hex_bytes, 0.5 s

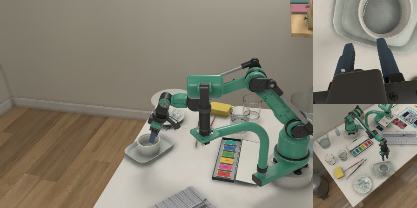R -65 716 1003, -30 94 18, 34 -7 94, 30. Camera 819, -4 50 87, 100 8 0

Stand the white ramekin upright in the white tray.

749814702800800800994
